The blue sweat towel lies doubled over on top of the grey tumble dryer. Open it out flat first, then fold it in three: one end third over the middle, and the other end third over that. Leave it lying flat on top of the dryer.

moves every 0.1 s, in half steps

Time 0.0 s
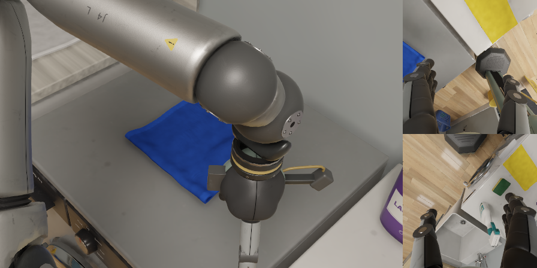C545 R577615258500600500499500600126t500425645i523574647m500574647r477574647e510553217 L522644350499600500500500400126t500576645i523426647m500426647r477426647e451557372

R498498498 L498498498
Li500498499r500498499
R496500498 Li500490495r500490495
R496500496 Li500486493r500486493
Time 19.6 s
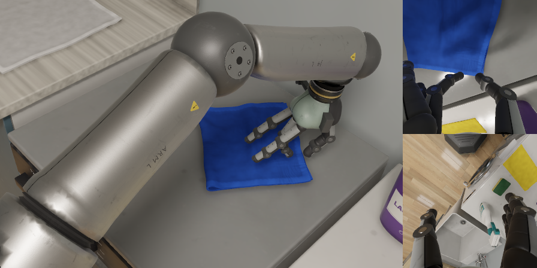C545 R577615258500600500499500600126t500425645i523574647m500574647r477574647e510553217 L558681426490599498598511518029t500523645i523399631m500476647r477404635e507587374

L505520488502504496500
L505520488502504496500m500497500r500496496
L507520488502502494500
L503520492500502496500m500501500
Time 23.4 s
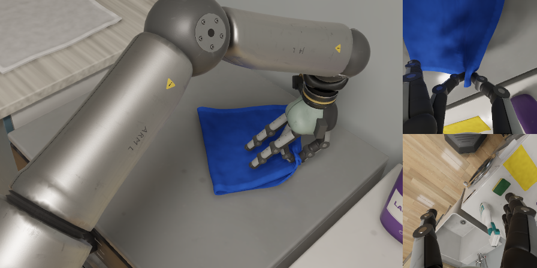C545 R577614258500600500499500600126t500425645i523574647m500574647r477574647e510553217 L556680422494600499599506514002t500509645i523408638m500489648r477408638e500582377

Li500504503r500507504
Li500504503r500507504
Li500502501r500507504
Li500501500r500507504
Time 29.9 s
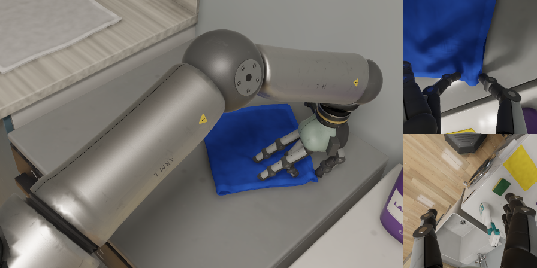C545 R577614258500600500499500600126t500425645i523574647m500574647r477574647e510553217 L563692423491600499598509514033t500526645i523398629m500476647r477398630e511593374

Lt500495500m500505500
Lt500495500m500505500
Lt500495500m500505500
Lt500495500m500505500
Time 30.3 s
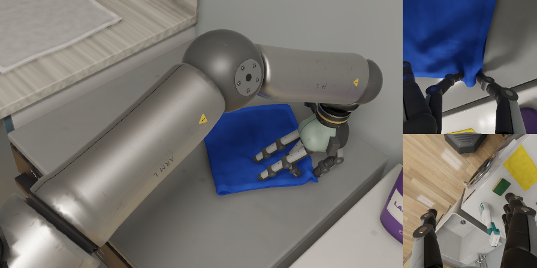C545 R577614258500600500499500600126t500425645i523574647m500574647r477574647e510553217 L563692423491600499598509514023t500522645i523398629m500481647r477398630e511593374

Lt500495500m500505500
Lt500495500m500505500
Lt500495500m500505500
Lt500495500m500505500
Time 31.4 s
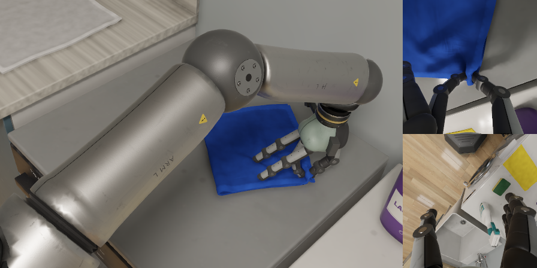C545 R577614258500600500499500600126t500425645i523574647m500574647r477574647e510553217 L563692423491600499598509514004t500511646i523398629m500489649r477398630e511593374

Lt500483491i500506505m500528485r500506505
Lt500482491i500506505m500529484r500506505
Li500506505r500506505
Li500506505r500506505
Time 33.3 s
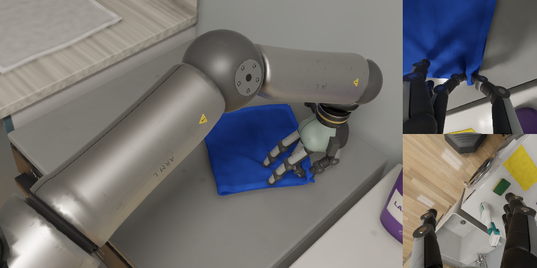C545 R577614258500600500499500600126t500425645i523574647m500574647r477574647e510553217 L563692423491600499598510514002t500510645i523421645m500490648r477420645e511593374

L496490498
L492480497r500501500
L488466495r500501500
L486452495
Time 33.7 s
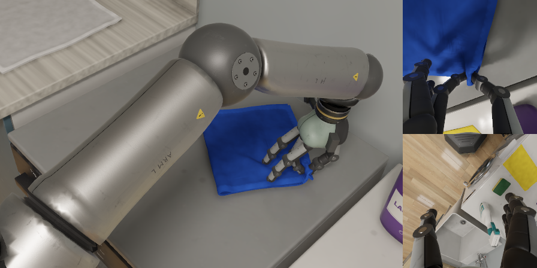C545 R577615258500600499499501600126t500425645i523574647m500574647r477574647e510553217 L562688423491600499599509514002t500510645i523422645m500490648r477422645e510590374

L484450495e492482499
L484454495
L488472497
hold
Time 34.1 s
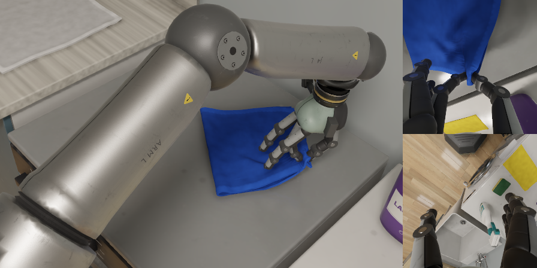C545 R577614258500600500499500600126t500425645i523574647m500574647r477574647e510553217 L560679422491600499599509514002t500510645i523422645m500490648r477422645e506584374

hold
hold
hold
hold
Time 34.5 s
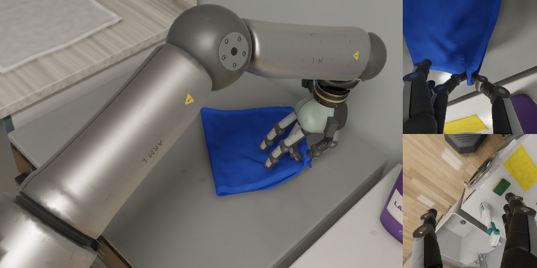C545 R577615258500600499499501600126t500425645i523574647m500574647r477574647e510553217 L560679422491600499598509514002t500510645i523422645m500490648r477422645e507584374

L500506496
L502516498
L506524500
L508530499
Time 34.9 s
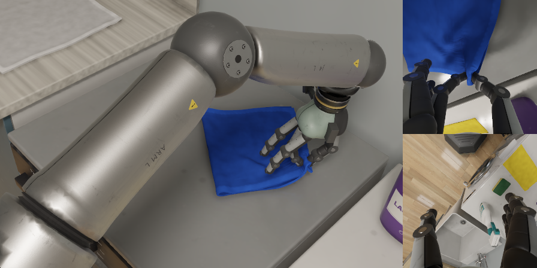C545 R577614258500600500499500600126t500425645i523574647m500574647r477574647e510553217 L561684422490600499598510514002t500510645i523422645m500490648r477422645e508587374

L508530499
L506526500
L504520498
L500512498
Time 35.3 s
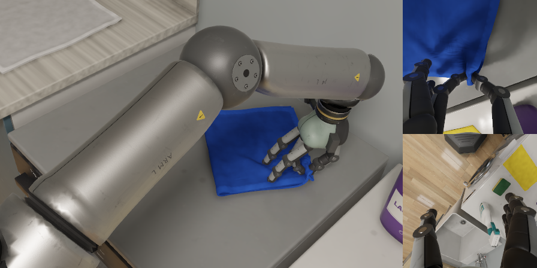C545 R577615258500600499499501600126t500425645i523574647m500574647r477574647e510553217 L563690423490600499598510514002t500510645i523422645m500490648r477422645e510591374

L498504498
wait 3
Lt500485492i500498499m500525486r500498499
Lt500496496i500488494m500511493r500489495
Lt500508499i500482489m500495498r500480488
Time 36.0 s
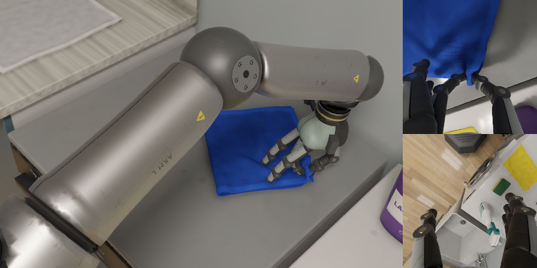C545 R577614258500600500499500600126t500425645i523574647m500574647r477574647e510553217 L563690423491600499598509514003t500510645i523416643m500490647r477416642e510592374

Lt500513500i500484490m500489499
Lt500514501i500488491m500487500r500487491
Li500490492r500491493
Lt500504500m500496500
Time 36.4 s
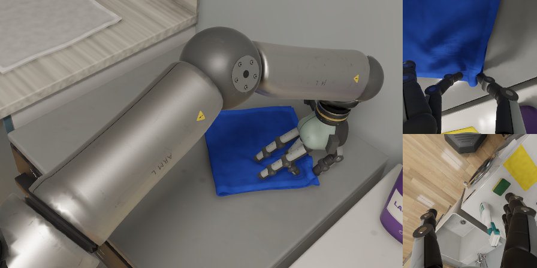C545 R577614258500600500499500600126t500425645i523574647m500574647r477574647e510553217 L563690423491600499599509514027t500523645i523401632m500478647r477399631e510592374

hold
Lm500501500
L496496498t500499500r500498498
hold
L494496496
hold
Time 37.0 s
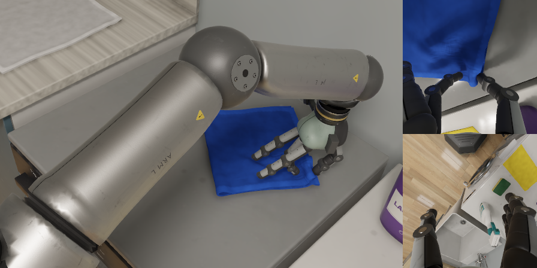C545 R577615258500600499499501600126t500425645i523574647m500574647r477574647e510553217 L563690423491600499599509514026t500523645i523398629m500479647r477399631e510592374

hold
L496494498
hold
L496496496
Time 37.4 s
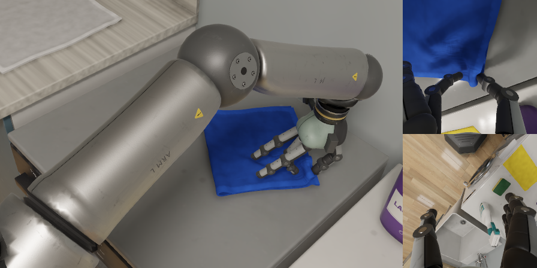C545 R577614258500600500499501600126t500425645i523574647m500574647r477574647e510553217 L562690423491600499599509514026t500523645i523398629m500479647r477399631e510591374

hold
hold
L500500498t500498500m500502500r500498498
L502502498t500495500m500505500
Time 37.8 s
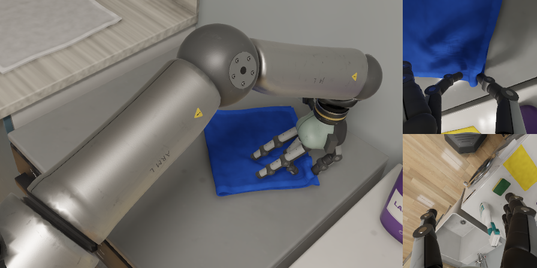C545 R577614258500600500499500600126t500425645i523574647m500574647r477574647e510553217 L562690423491600499598509514026t500522645i523398629m500479647r477399631e510591374

L502502498t500495500
L502500498t500495500m500505500
L500500498t500495500m500505500
L500500498t500495500m500505500
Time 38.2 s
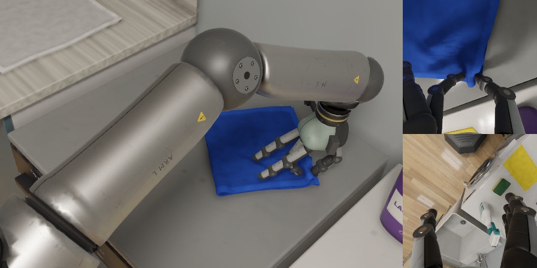C545 R577615258500600500499501600126t500425645i523574647m500574647r477574647e510553217 L563691423491600499598510514015t500517645i523398629m500485647r477400631e511592374

Lt500495500m500505500
Lt500495500m500505500
Lt500495500m500505500
Lt500495500m500506500
Lt500494500m500506500
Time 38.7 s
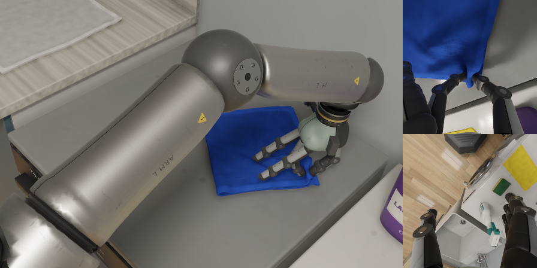C545 R577614258500600500499500600126t500425645i523574647m500574647r477574647e510553217 L563691423491600499598509514006t500512645i523398629m500489647r477400631e511593374

Lt500494499m500507499
Lt500493499
L496496498t500493497m500511495r500498498
L494488498t500487494i500505504m500520490r500501501
L492480497t500482491i500506505m500528485r500504503
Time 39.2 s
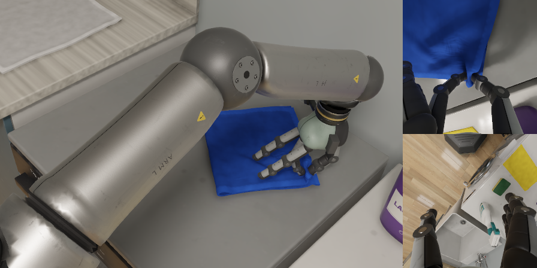C545 R577615258500600499499501600126t500425645i523574647m500574647r477574647e510553217 L563690423491600499599509514002t500510646i523398630m500490648r477400632e510592374

L490468495t500481490i500506505m500529484r500507505
L486456495i500506505r500507506
L482452495i500506505r500507505
L482458495i500507505r500507504
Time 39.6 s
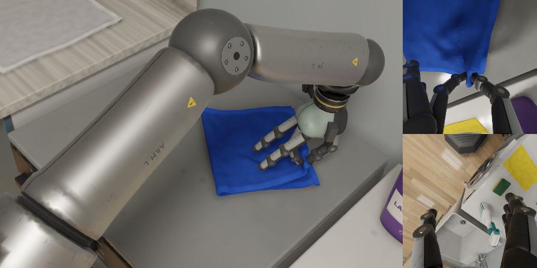C545 R577614258500600500499500600126t500425645i523574647m500574647r477574647e510553217 L560681422491600499599509514001t500510646i523406637m500491648r477408638e507586374

L488476495i500507504r500507504
L496490498i500506504r500507504
Li500507504r500507504
Li500507504r500507504
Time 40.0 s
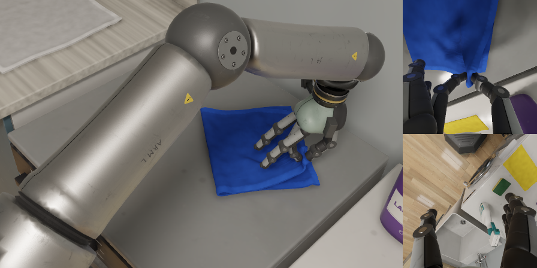C545 R577615258500600499499501600126t500425645i523574647m500574647r477574647e510553217 L560680422491600499599509514001t500510646i523414642m500491648r477417643e506584373

Li500505502
Li500504502
L490488495i500503501
L480476493i500504502r500501500
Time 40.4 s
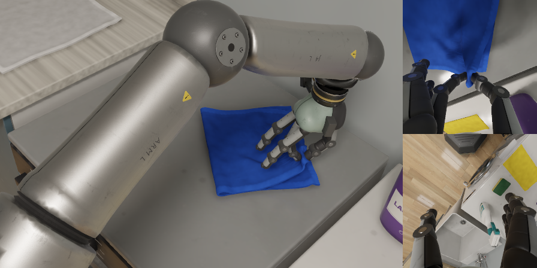C545 R577615258500600499499501600126t500425645i523574647m500574647r477574647e510553217 L558678422491600499599509514001t500510646i523420644m500491648r477420645e506583374

L467460490
L457446489r500501500
L443438486r500501500
L429438485e431460513
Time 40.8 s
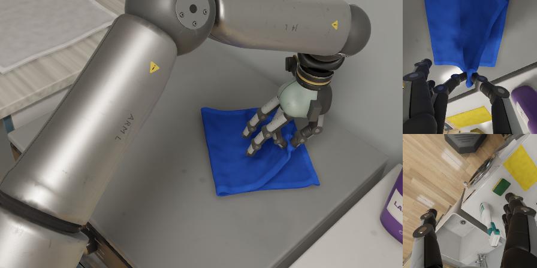C545 R577615258500600500499500600126t500425645i523574647m500574647r477574647e510553217 L548667420491600499599509514001t500510646i523422645m500491648r477422645e495574375

L421442485500500498500e419462513
L415448485
L411458484
L409468482500500500500
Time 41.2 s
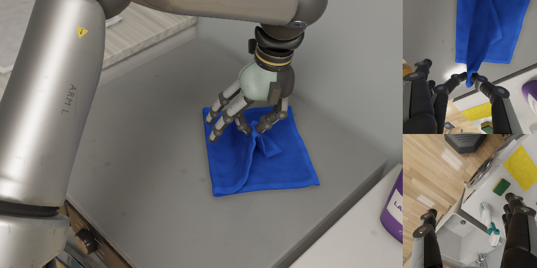C545 R577614258500600499499501600126t500425645i523574647m500574647r477574647e510553217 L530657417493600500599507514001t500510646i523422645m500491648r477422645e474565377

L405478480
L403484482500500500500
L403492482500500498500
L403504482
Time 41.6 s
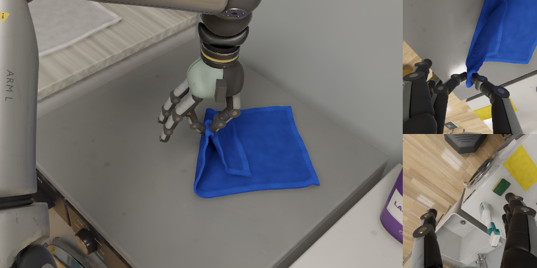C545 R577615258500600500499500600126t500425645i523574647m500574647r477574647e510553217 L509655414495600500599505515001t500510646i523422645m500491648r477422645e452562377

L403514482
L405520482500500500500
L411528484500500498500
L415542485
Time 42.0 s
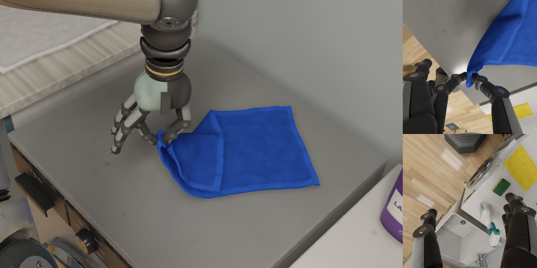C545 R577615258500600500499500600126t500425645i523574647m500574647r477574647e510553217 L488661410496600500599504515001t500510646i523422645m500491648r477422645e433563373

L419552485e436528496
L423558487500500498500e434540500
L431566488e446538502
L443574490
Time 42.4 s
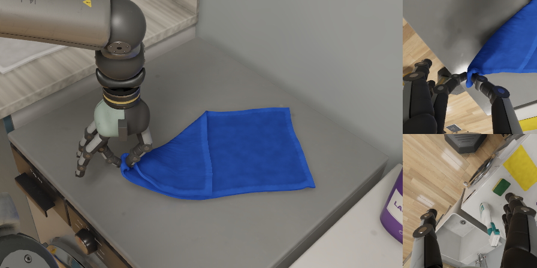C545 R577614258500600500499500600126t500425645i523574647m500574647r477574647e510553217 L473675408497600499599503515001t500510646i523422645m500491648r477422645e418570372

L455576489502500500500
L469566492502500498500
L480550495
L486536495
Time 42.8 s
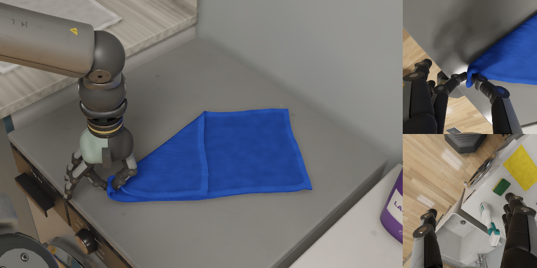C545 R577615258500600500499500600126t500425645i523574647m500574647r477574647e511553217 L467689407498600500599502515001t500510646i523422645m500491648r477422645e415575373

L492520497
L496508498
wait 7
Lt500485492i500497499m500524487r500498499
Lt500500497i500488493m500507495r500489494
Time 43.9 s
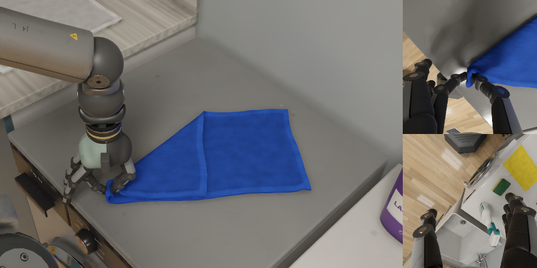C545 R577615258500600500499500600126t500425645i523574647m500574647r477574647e511553217 L466691407498600500599502515001t500510646i523422645m500491648r477422645e415576374

Lt500517499i500481488m500486498r500480488
Lt500522499i500484490m500478499
Lt500524500i500487491m500476500r500487491
L500500500t500514500i500491493m500485501r500492494
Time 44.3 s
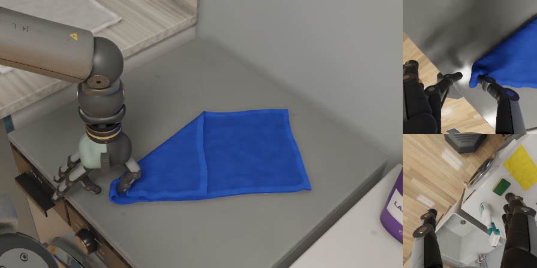C545 R577615258500600500499500600126t500425645i523574647m500574647r477574647e511553217 L466691407498600500599502515035t500527645i523404634m500474647r477404634e415576374

Lt500506500i500493495m500495500r500494495
L498498498
hold
hold
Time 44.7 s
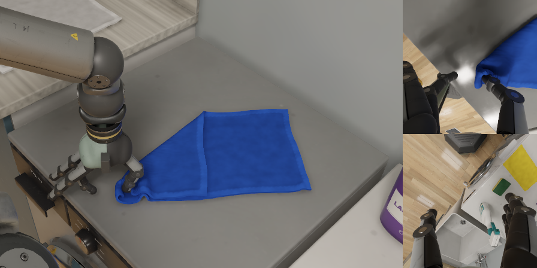C545 R577615258500600500499500600126t500425645i523574647m500574647r477574647e511553217 L466691407498600500599502515047t500533645i523399630m500469647r477398629e415576374

Li500499499
hold
L496490498500500498500
L488478497500500496500
L498462498
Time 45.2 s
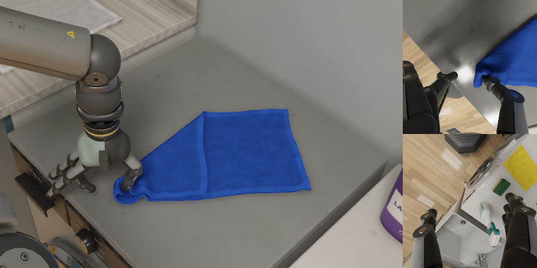C545 R577615258500600499499501600126t500425645i523574647m500574647r477574647e511553217 L466689407499600500599501515046t500533645i523399630m500469647r477398629e414575373

L522448501e504490496
L551452507500502500500
L573468513500506500500
L585480517500508502500
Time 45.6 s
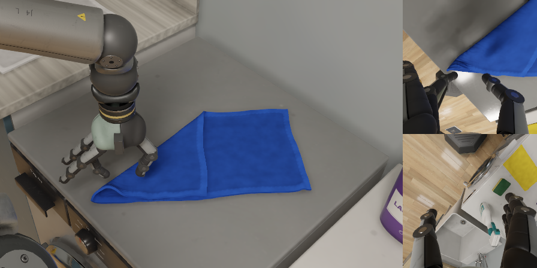C545 R577615258500600500499500600126t500425645i523574647m500574647r477574647e511553217 L476680409500600500599500512047t500533645i523399630m500469647r477398629e418573374

L589488518500508502500
L587492516500508502500
L587494514500510502500
L581494513500510502500
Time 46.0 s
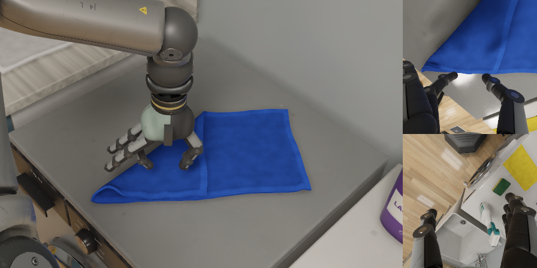C545 R577615258500600499499501600126t500425645i523574647m500574647r477574647e510553217 L496678413497600500600503506047t500533645i523399630m500469647r477398629e435577384

L569494512500508500500
L551494509502504500500e553508515
L536496506502504500500e544498505
L520496503e530498502
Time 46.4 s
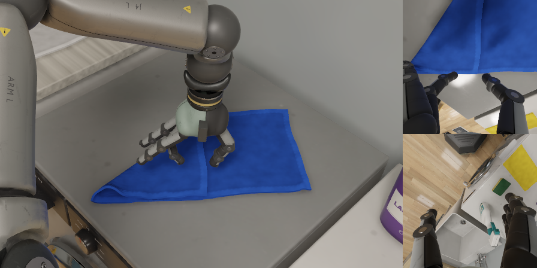C545 R577615258500600499499501600126t500425645i523574647m500574647r477574647e510553217 L508677415496600500600504501047t500533645i523399630m500469647r477398629e447578387

hold
hold
L498498498
hold
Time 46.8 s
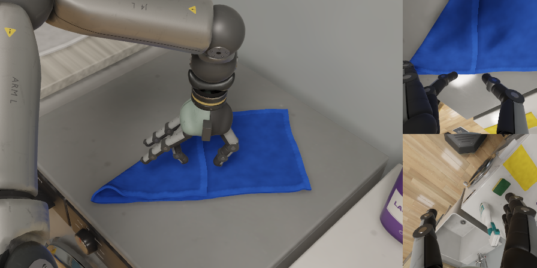C545 R577614258500600500499500600126t500425645i523574647m500574647r477574647e510553217 L509677416497600500600503501047t500533645i523399630m500469647r477398629e448578387

L498500496500504500500
L498506494500510500500
L497512492500516502500
L497516492500520502500
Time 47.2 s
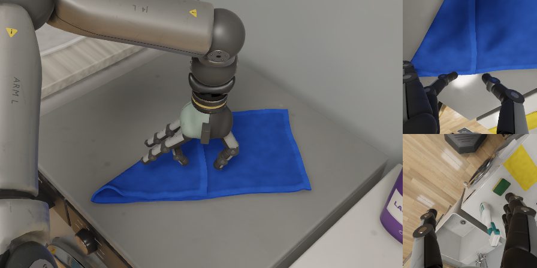C545 R577615258500600500499500600126t500425645i523574647m500574647r477574647e510553217 L509679415496600500600504494047t500533645i523399630m500469647r477398629e448578387

L499520490500524502500
L499524488500528502500
L499530490500524500500
L497536492500516500500
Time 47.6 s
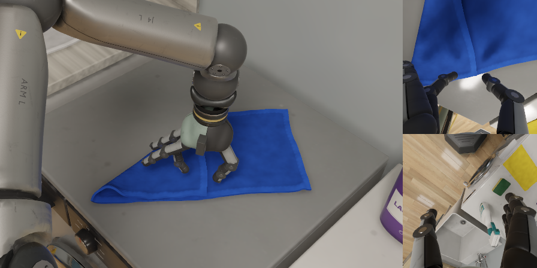C545 R577615258500600500499500600126t500425645i523574647m500574647r477574647e510553217 L510685413495600501597505475047t500533645i523399630m500469647r477398629e450580388

L498534494500508500500
L498524498
L498512498
L498504498
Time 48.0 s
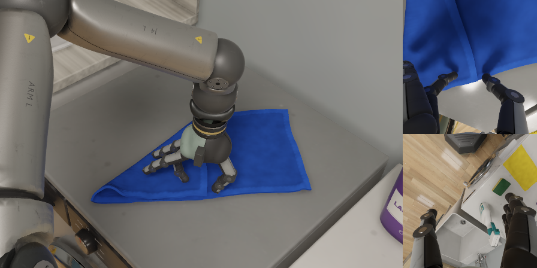C545 R577615258500600499499501600126t500425645i523574647m500574647r477574647e510553217 L510691413495600501596505472047t500533645i523399630m500469647r477398629e451582390

hold
hold
hold
L498500498
L498504498
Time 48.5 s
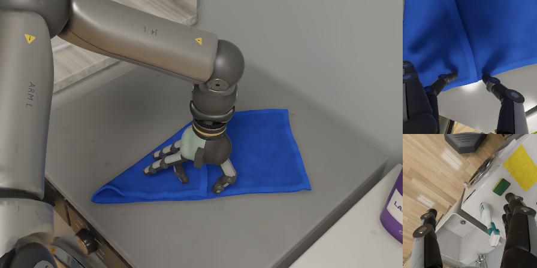C545 R577615258500600500499500600126t500425645i523574647m500574647r477574647e510553217 L510691413495600501596505472047t500533645i523399630m500469647r477398629e451583390

L498508498
L498508498
L498496498
hold
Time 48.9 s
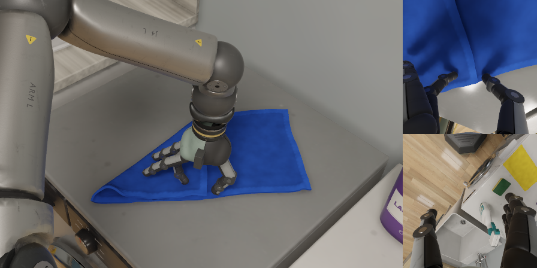C545 R577615258500600500499500600126t500425645i523574647m500574647r477574647e510553217 L510692413495600501596505472046t500532645i523399630m500469647r477398629e452583390

hold
hold
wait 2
L498494498t500499500m500501500
L498492498t500495500m500504500
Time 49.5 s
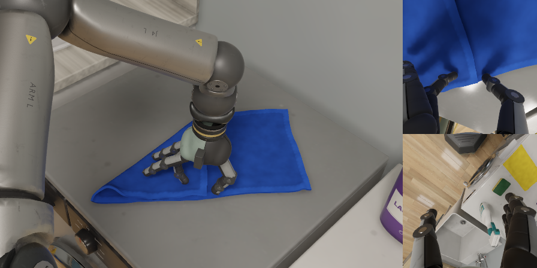C545 R577615258500600500499500600126t500425645i523574647m500574647r477574647e510553217 L510692413495600501596505472046t500532645i523399630m500469647r477398629e452583390

Lt500492500m500508500
Lt500489500m500511500
Lt500488500m500512500
Lt500496499i500499499m500506499r500501501
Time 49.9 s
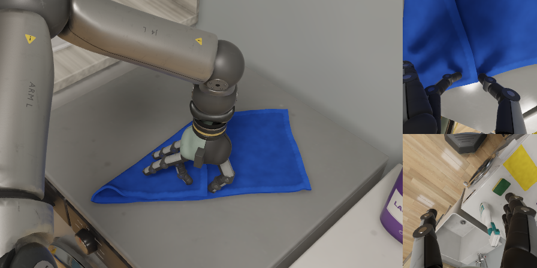C545 R577615258500600500499500600126t500425645i523574647m500574647r477574647e510553217 L510691413495600501596505472027t500523645i523399630m500479647r477398629e451583390

Lt500490497i500502501m500515495r500503503
Lt500498500i500499499m500501500r500499500
Lt500499500m500501500r500499500
Lt500495499i500498498m500507498r500503502
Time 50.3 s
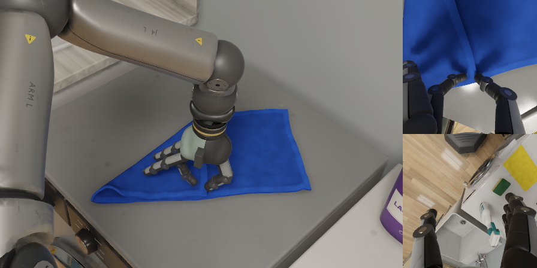C545 R577615258500600500499500600126t500425645i523574647m500574647r477574647e510553217 L510691413495600501596505472015t500518644i523401633m500485645r477397629e451583390

Lt500488496i500502501m500518493r500506505
Lt500486495i500505504m500520491r500508507
Li500506504m500513495r500506504
Lt500495499i500504503m500503500r500504503
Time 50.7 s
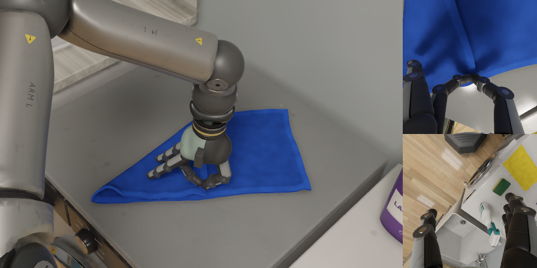C545 R577615258500600500499500600126t500425645i523574647m500574647r477574647e510553217 L510691413495600501596505472000t500511642i523407637m500497641r477406636e451583390

L498496498t500497500i500501501m500501501r500503502
L498494498t500503501i500496497m500495502r500499499
L498492498t500514502i500492494m500483504r500493494
L498492498t500521502i500489491m500475504r500489491
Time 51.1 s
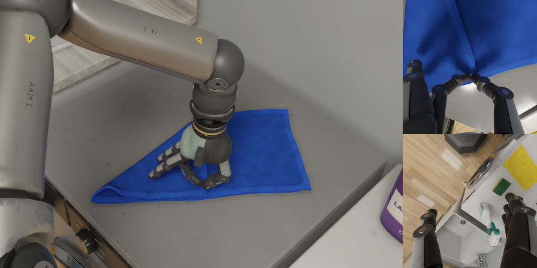C545 R577615258500600500499500600126t500425645i523574647m500574647r477574647e510553217 L510691413495600501596505472003t500513643i523408638m500492644r477408637e451582390

L498494498t500520502i500490491m500477503r500490492
Lt500513501i500493494
hold
hold
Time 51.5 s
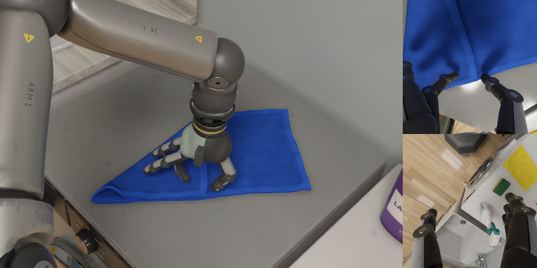C545 R577615258500600500499500600126t500425645i523574647m500574647r477574647e510553217 L510690413495600501596505472044t500531645i523397629m500470647r477398630e451582389

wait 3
L498500498
L498502498
L498504498
hold
